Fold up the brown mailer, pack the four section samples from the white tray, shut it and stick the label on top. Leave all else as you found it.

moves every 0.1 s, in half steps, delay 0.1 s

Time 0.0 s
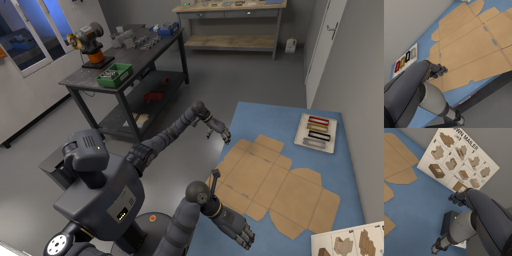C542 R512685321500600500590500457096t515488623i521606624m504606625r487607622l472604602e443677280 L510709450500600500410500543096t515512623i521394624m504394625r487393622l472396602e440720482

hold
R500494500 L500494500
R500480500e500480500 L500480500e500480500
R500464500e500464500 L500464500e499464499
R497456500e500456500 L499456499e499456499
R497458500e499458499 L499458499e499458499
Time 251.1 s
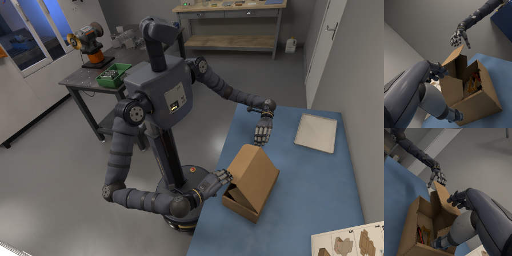C542 R505690374548583529562444556087t515496625i521598626m504597625r488598622l472598606e394676360 L566701432482579441537561570086t515504624i521403625m504403625r487402622l473405607e537688535

R512458571495528542500 L578524486528492508500
R536466563492530540500 L576530465523492503500
R562474557488532536500e616512481 L574534447517490497500
R580478556486534534500e654526497 L573542437514490494500
R594480561485536533500e683514510 L568552433511492494500
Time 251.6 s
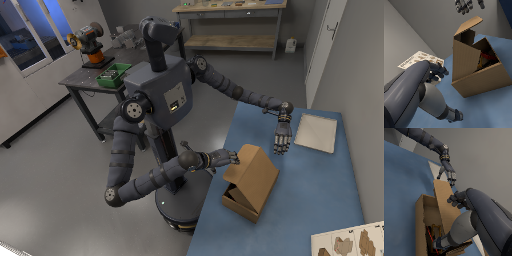C542 R516682391520597511590478538087t515496625i521598626m504597625r488598622l472598605e416671352 L587710422484589456529547584087t515504624i521403625m504402625r487402622l473405607e549682516

R600482564486532526500 L547560426508494494500
R595490551493522510500 L500562422
R585496533499510499500 L456560419
R571498519501504493500 L437550413
R555500509503504491500 L442538424
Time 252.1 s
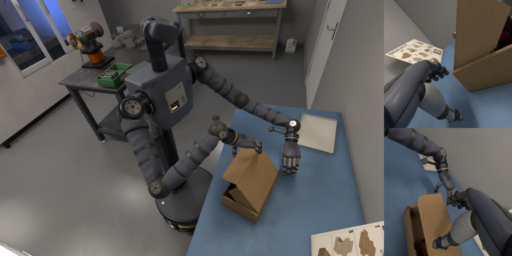C542 R539679402510599502597489522087t515496625i521598626m504597625r488598622l472598605e447671358 L587725403486590460528543586087t515504624i521403625m504402625r487402622l473405607e549681498

R531502502 L468520458
L491506489
R501500501
L499498501500500500500
hold
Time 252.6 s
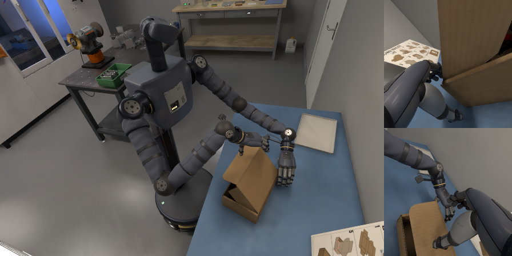C542 R545679403513599503597486521087t515496625i521598626m504597625r488598622l472598605e452671361 L581728395487590460528543586087t515504624i521403625m504402625r487402622l473405607e545684491

hold
R494512500503500486500 L494500503
R487522502507500473500 L489500506
R480528503508500466500 L487500507
R479530502508500463500 L489498506501498499500
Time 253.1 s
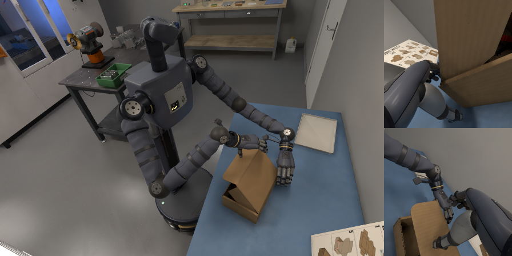C542 R543683403530595507593469520087t515496625i521598626m504597625r488598622l472598605e441679362 L579728396487591460528542586087t515504624i521403625m504402625r487402622l473405607e544685494

R482534502505500469500 L493500504
R487536502504500479500
R496534501
R503532500t499500500
R504530499500500503500t499501500
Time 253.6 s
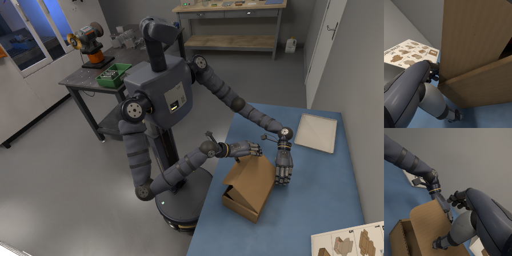C542 R541691403545589510587454519087t516495624i521598626m504597625r488598622l472598605e428686366 L579728397488591460527542587087t515504624i521403625m504402625r487402622l473405607e544686495

R504528499499498507500
R506526500499498507500
R507524498499500507500 Li501500501
R507524498497500509500t498502500
R508524497497500511500
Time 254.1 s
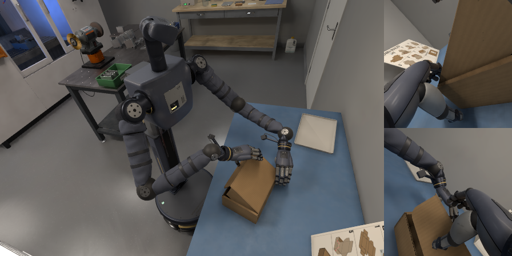C542 R542698403539592509590460520088t516495624i521598626m504597625r488598622l472598605e430686366 L579728397488591460527542587087t515504624i521402625m504402625r487402622l473405607e544686495

R513526496496500513500
R514526494496500516500
R514522494497500514500 Li501502500
R511516494496500510500t497503500
R507510496t496504500
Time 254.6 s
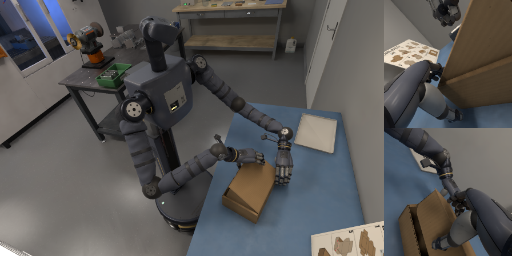C542 R544704402525597506594474520088t517495624i521598626m504597625r488598622l472598605e437684366 L579728397488591460527542587087t515504624i521402625m504402625r487402622l473405607e544686495

hold
R501502499t495504501
Rt495504501
Li500502500
R497510500503498494500t495505501
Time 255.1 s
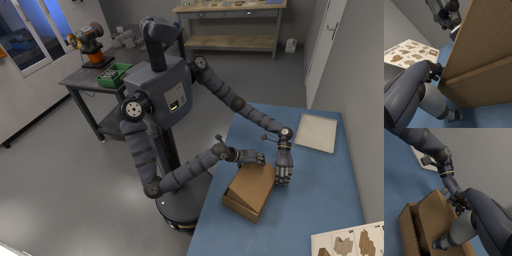C542 R545704402525597505594474520088t516495624i521598626m504597625r488598622l472598605e438684366 L579728397488591460527542587087t515504624i521403625m504402625r487402622l473405607e544686495

R493518502504498490500
R490522502503500489500 L499500499
R492522503501500487500
R494522503501500490500i499498500
R496520501 Li501500500
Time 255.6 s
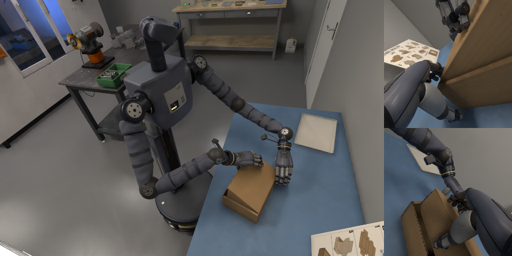C542 R543709403533594507592466520086t514497625i521599625m504597625r488598622l472598605e431688368 L578728396488591460527542587086t515504624i521404625m504402625r487402622l473405607e544686495

R497516500500500497500t498503500
R497514500 Li501499500
R499512501499500507500t499503500i500497501 Li501499501
R500510503495500520500
R503510506492498531500i500495501
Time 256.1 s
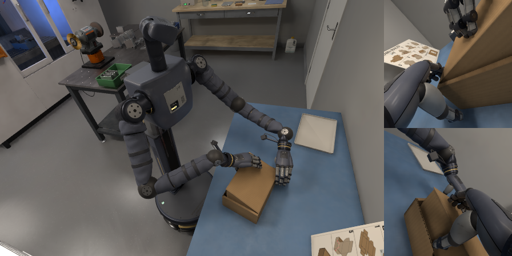C542 R542712404531595507593468520088t514496624i521600625m504597625r488598622l472598605e430689369 L578728396488591460527542587087t515504624i521402626m504402625r487402622l473405607e544686495

R504512507491498538500 Li502501500
R504514507492500543500i500496501
R502518507491500544500
R499514507491500538500t497504500
R496506507493498530500t499502500i501500500 L501500499i501501500
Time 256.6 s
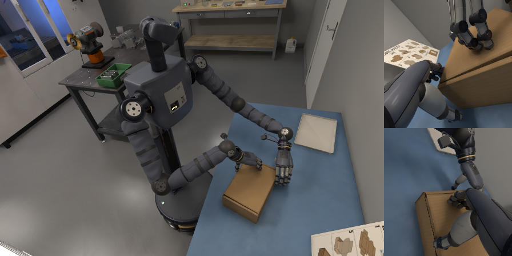C542 R541716405494600498598506521083t513499625i521595626m504598625r488598622l472598605e449683370 L579728396488591460527542587087t515504624i522402626m504402625r487402622l473405607e544686495

R496478504497498517500t501498500i500502500 L511500491
R494452500t502497500i500503499 L521496484i500501500
R488446483501498499500 L517470488500498500500i499500500
R473458462501496496500t501499500 L506442497500496500500e517490522
R450468434503492491500 L497418503500492500500i499499500
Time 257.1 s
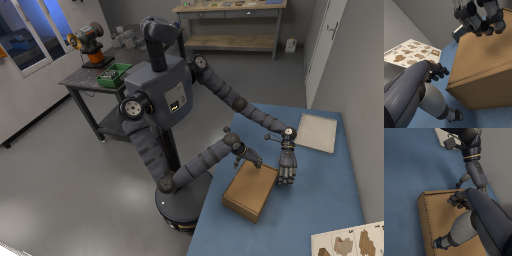C542 R537706402488599497597512523086t515497624i521597625m504597625r488598622l472598605e450678366 L582722394488591460526542587087t515504624i522403626m504402625r487402622l473405607e547683494

R431472410503488489500 L490404507500488500500
R419478394504488487500 L475410529500480500500
R416482388505488486500 L457422550500474500500
R416484388505486486500 L446432570500472500500
R417484391504486487500 L440440579499474501500
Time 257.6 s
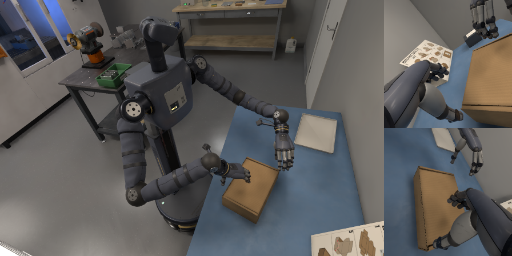C542 R517700374501600501594499535086t515496624i521598625m504597625r488598622l472598605e418672352 L574700404497591459508541591087t515504624i521402626m504402625r487402622l473405607e548683516

R428488402504488490500 L457462556499482501500
R442490419503490491500 L482488521
R468496450503494494500 L500500500
R491500480
hold
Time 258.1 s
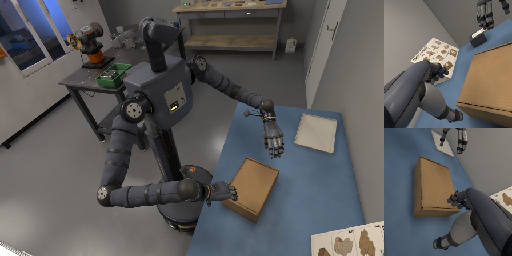C542 R504698356509600504591491541086t515496624i521598625m504597625r488598622l472598605e402665350 L569695411500591458501542591087t515504624i521402626m504402625r487402622l473405607e546684525

hold
L499500501
hold
hold
L499502499
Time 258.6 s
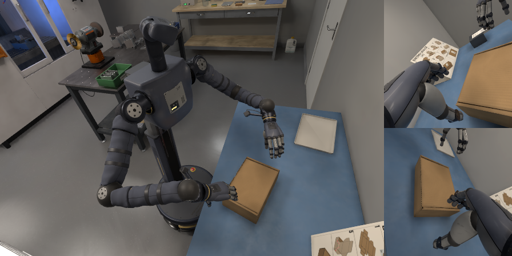C542 R504698357508600504591491541086t515496624i521598625m504597625r488598622l472598605e402665350 L569695411500591458501542591087t515504624i521402626m504402625r487402622l473405607e546684525

hold
hold
hold
R487502470500510492500t500502500i500497500m500498500r500497500
R477504438500522480500t500511500i500488500m500489500r500489500l500494503
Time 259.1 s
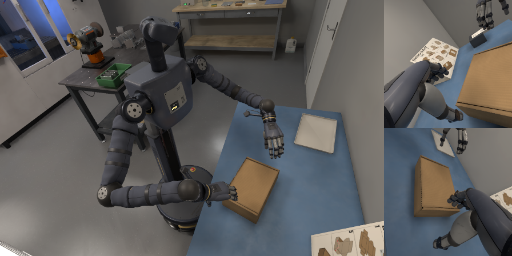C542 R504698354511599503592489539085t515497624i521597625m504597625r488598622l472598605e400665351 L569695411500591458501542591087t515504624i521402626m504402625r487402622l473405607e546684525

R468504418500528472500t500511500i500487500m500488500r500488500l500493503
R462506410500532469500t500511500i500488500m500488500r500488500l500492503
R462508401500536466500t500510500i500487500m500488500r500488500l500490502e430478521
R462508396500536463500t500510500i500488500m500488500r500488500l500486501
R462508393500538463500t500510500i500489500m500488500r500488500l500488500
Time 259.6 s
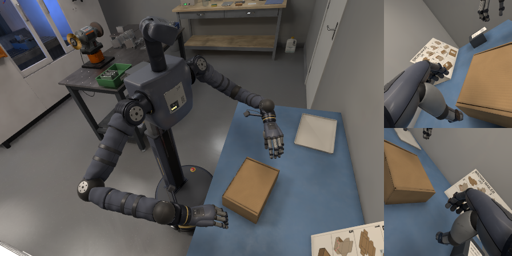C542 R495699329540592495591461510049t515513625i521576625m504578625r488578622l472583610e381660356 L568695411500591458501542591087t515504624i521402626m504402625r487402622l473405607e545684525

R460510392500540463500t500509500i500495500m500495500r500495500l500490499
R460510394498538465500t500499500i500499500m500499500r500496500l500495500
R462510399498536465500t501509498i500494499m500496499l500497500
R468510407498534467500t500503500i500499500m500498500
R472510420500532472500t501510498i500496499m500497499l500499500
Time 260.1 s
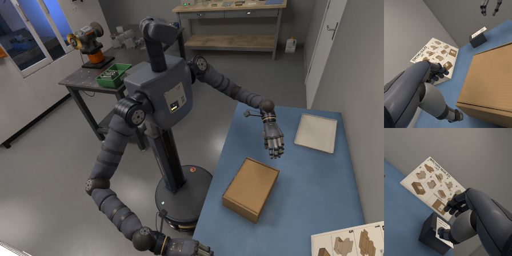C542 R485701299563574476571433481030t515524624i521568625m504570625r488571622l472573609e382679369 L568695411500591458501542591087t515504624i521402626m504402625r487402622l473405607e546684525

R478508434498526476500t501518496i500491498m500495499
R484506448498520482500t500499500i500501500m500501500
R493502470500512489500i500504501m500502501
hold
hold
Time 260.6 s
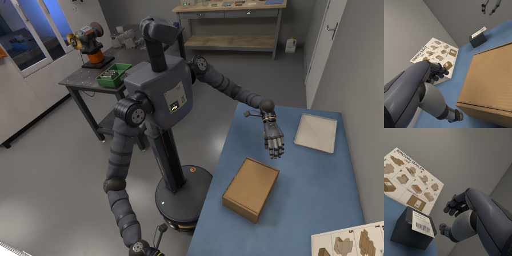C542 R481702287569564466557423471028t515526624i521568625m504570625r488571622l472573609e390688374 L569695411500591458501542591087t515504624i521402626m504402625r487402622l473405607e546684525

hold
hold
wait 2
R500498503
hold
R500498500
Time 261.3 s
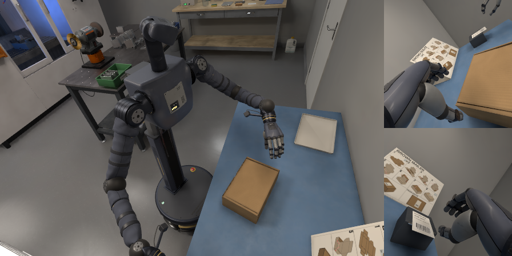C542 R481701288568564466557423471031t515524624i521569625m504570625r488571622l472573609e390688375 L568695411500591458501542591087t515504624i521402626m504402625r487402622l473405607e545684525

hold
hold
R500536497494500489500t500502500i500499500m500499500r500497500l500497500e541532523
R500570497488500478500t501511498i500495499m500497499e587556540
R507584498488498475500t500503500i500499500m500499500e601546531
R513578496490500479500t501512498i500494499m500496499e591520504
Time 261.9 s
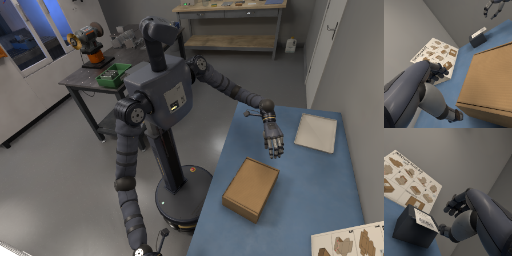C542 R482713287576553462547415477022t516530623i521566625m504568625r488568622l472570609e405696380 L568695411500591458501542591087t515504624i521402626m504402625r487402622l473405607e545684525

R530558493493500487500t500499500i500500501m500499500e575502486
R545534488t500508498i500495499m500497499e560490475
R545514488t499492502i500503501m500501501e544486475
R535504490t499493502e531488483
R527502493e521492487
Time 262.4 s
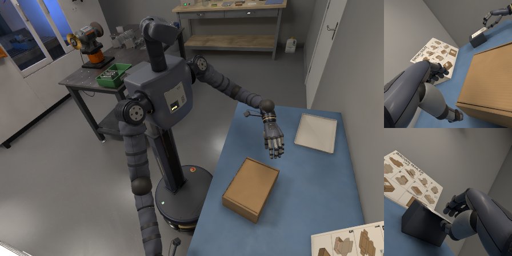C542 R492721284579547461542412480023t515529624i521566625m504567625r488568622l472570609e420694375 L569695411500591458501542591087t515504624i521402626m504402625r487402622l473405607e545683525

R523500494
hold
L500498500
R500500500
hold
Rt500505500i500495500m500495500r500496500l500496500
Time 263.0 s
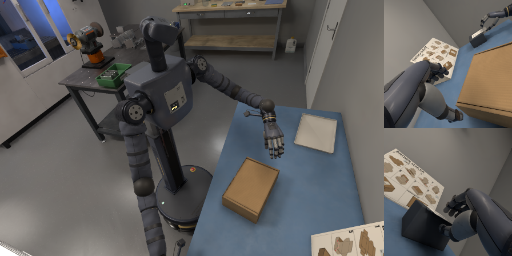C542 R495721283579547461542412479026t515526624i521567626m504567626r488568622l472570609e422693374 L568695411500591458501542591087t515504624i521402626m504402625r487402622l473405607e546684525

Rt500506500i500494500m500494500r500495500l500495500
Rt500506500i500494500m500494500r500495500l500495500
Rt500505500i500494500m500494500r500495500l500494500
Rt500505500i500494500m500494500r500495500l500494500
Rt500505500i500494500m500494500r500495500l501494500
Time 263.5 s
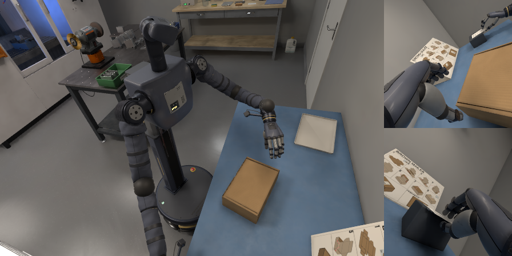C542 R495721283579547461542412479009t515534625i521559626m504558626r488560622l472561609e422693374 L568695411500591458501542591087t515504624i521402626m504402625r487402622l473405607e546684525

Rt500505500i500493500m500494500r500495500l501494500
Rt500505500i500494500m500494500r500495500l500494500
Rt500505500r500495500l500495500
Rt501507497i500495498m500498498r500492500l500493500
Rt502514495i500493497m500497497
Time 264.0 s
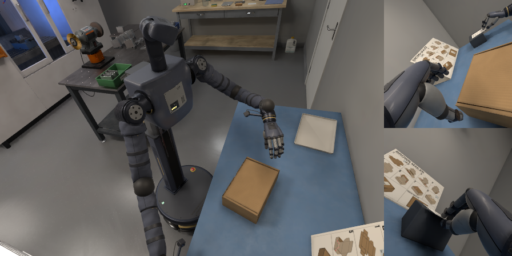C542 R495721283579547461542412480001t515538625i521553627m504554627r488552622l472553610e422693374 L568695411500591458501542591087t515504624i521402626m504402625r487402622l473405607e546684525

Rt502518492i499490495m500495496
Rr501496498
Rt502517493i499490496m500495498
Rt502516494r501495498
Rr500496498
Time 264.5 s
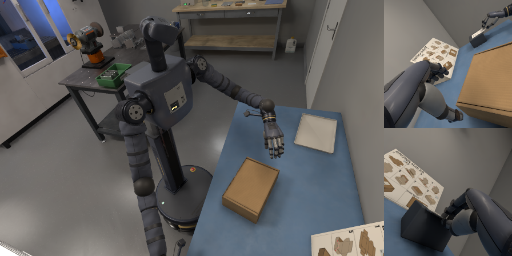C542 R495721283579547460542411480000t515540624i521552626m503553625r487551622l472549609e422693374 L568695411500591458501542591087t515504624i521402626m504402625r487402622l473405607e546684525

Rm501495498
hold
R497502500
R485496504
R472488509
R461482512
R461476512
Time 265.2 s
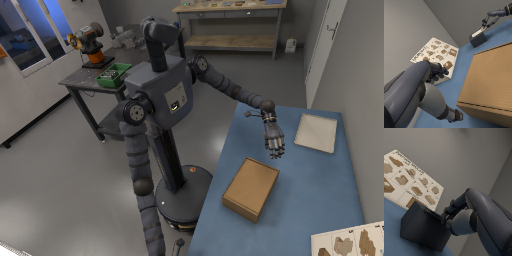C542 R493720284579547461542412480000t515541624i521552626m504552625r487550622l472549609e419695375 L569695411500591458501542591087t515504624i521402626m504402625r487402622l473405607e546684525

R469474509
R479474505
R487468504
R492458503
R493448502
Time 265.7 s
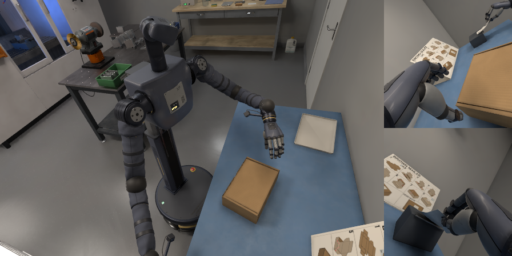C542 R485711286579547461543412479000t515541624i521552626m504552625r487547620l472549609e409697380 L569695411500591458501542591087t515504624i521402626m504402625r487402622l473405607e546684525

R493438502e465492496
R493418502e452486492
R492406503e448480488
R496436504e466484489
R497478503
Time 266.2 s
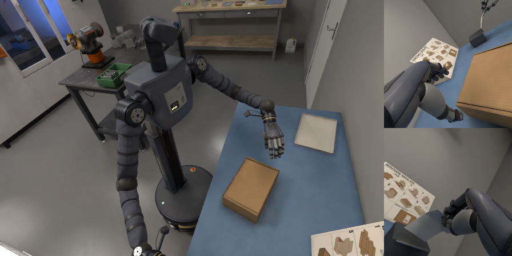C542 R483691287579547461543412480000t515541624i521552626m504552625r487547620l472549609e398693378 L568695411500591458501542591087t515504624i521402626m504402625r487402622l473405607e546684525

R500498500
hold
hold
hold
R497500500
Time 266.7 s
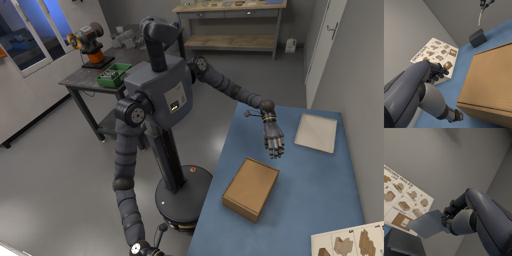C542 R483690287579547461542412479000t515541624i521552626m504552625r487547620l472549609e398693378 L569695411500591458501542591087t515504624i521402626m504402625r487402622l473405607e546684525

hold
hold
Rt501513495i499489496
hold
hold
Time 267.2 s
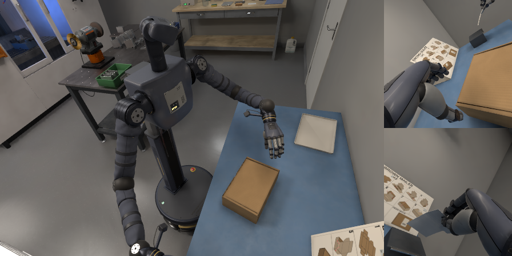C542 R483690287579547461542412479000t515541624i522552626m504552625r487547620l472549609e398693378 L569695411500591458501542591087t515504624i521402626m504402625r487402622l473405607e546684525

R514496525503498503500
R533492552504496507500
R546488567503496511500
R550484574504494513500e450472488
R556484580506492514500e442448465
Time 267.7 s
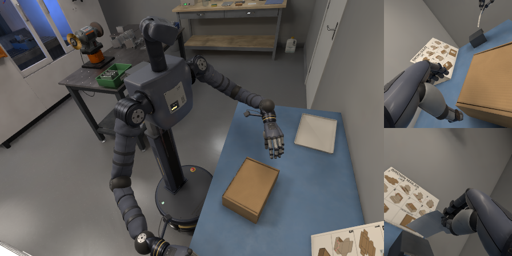C542 R490689298577553464548415478000t515541624i522551626m504552625r487547620l472549609e389690378 L568695411500591458501542591087t515504624i521402626m504402625r487402622l473405607e546684525

R559486583506492514500e441422440
R553486580506492511500
R549486576506494508500e475382414
R549488573504494507500
R552494579504496510500e525420437
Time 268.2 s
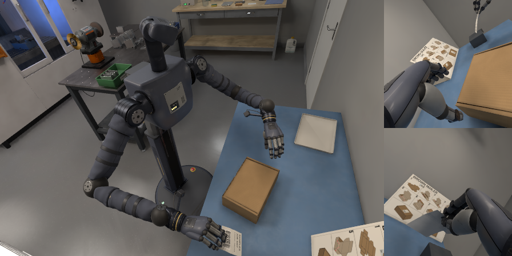C542 R505685320573563472559422477000t515541624i522551626m504552625r487547620l472549609e380664358 L568695411500591458501542591087t515504624i521402626m504402625r487402622l473405607e545683525

R555496587504496510500e539450451
R553498588503496508500e546482470
R555500593501498504500e554516485 L499498499503502500500
R556504600499506499500e564550501 L494496494508504500500
R557510605496516493500e575582520 L490492487520510500500
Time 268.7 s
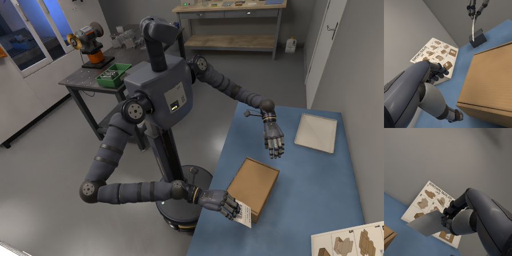C542 R520684344569567474563426477000t515541624i522551626m504552625r487547620l472549609e394662351 L568695411499592460502540592087t515504624i521402626m504402625r487402622l473405607e547683523

R555514610490526487500e590612548 L484484479533516498500
R552520612488534483500e599634585 L480480472541520498500
R550522610488538480500e602634616 L478478468545522499500
R544522601488538480500 L477478466545522499500
R536518586490534485500 L481482471538520498500
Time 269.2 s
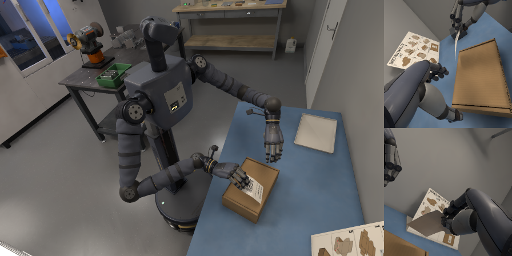C542 R534688373567554449544416468000t515541624i522551626m504552625r487547620l472549609e420694375 L563691405496600493518507598087t515504624i521402626m504402625r487402622l473405607e557671501

R528512566493524487500 L486486478530514498500
R515506534496512493500 L490492487516508498500
R503502508 L496496496
hold
hold
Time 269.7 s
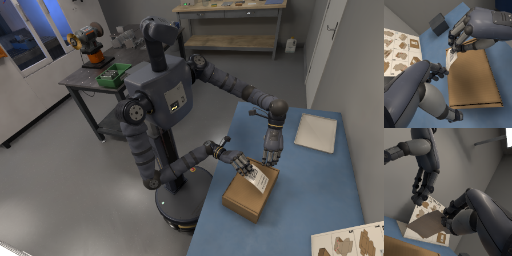C542 R539690383562547437533412467000t515541624i522551626m504552625r487547620l472549609e428700386 L561688402498599512527489596087t515504624i521402626m504402625r487402622l473405607e559666491

hold
hold
R501500501 L501500501
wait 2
R497512500 L499500501
R496524501
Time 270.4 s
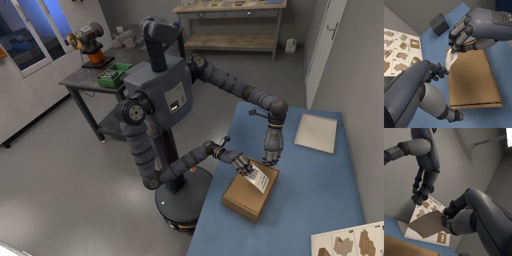C542 R539690384562547437533412467000t515541624i522551626m504552625r487547620l472549609e428700386 L561688402498599511527490596087t515504624i521402626m504402625r487402622l473405607e559666492

R496530501t502514495i498489495
R497528503
R497528503
R496528504
R490530507
